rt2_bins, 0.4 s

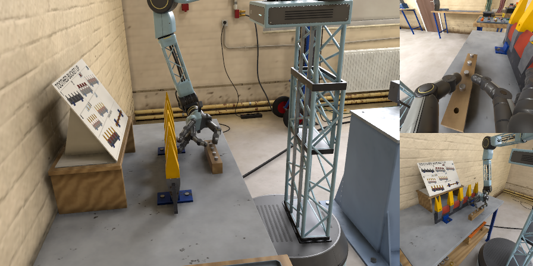R 379 147 73, -29 88 -38, 95 30 -4, 20, tips 0 -23 176, 30 124 157, 0 21 178, -30 125 157. Camera 425 1503 660, -1 -93 -37, -100 2 -4

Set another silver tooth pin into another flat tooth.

0 122 145 121 128 128 126 221 128 128 128 128 128 128 128 128 128 128 128 128
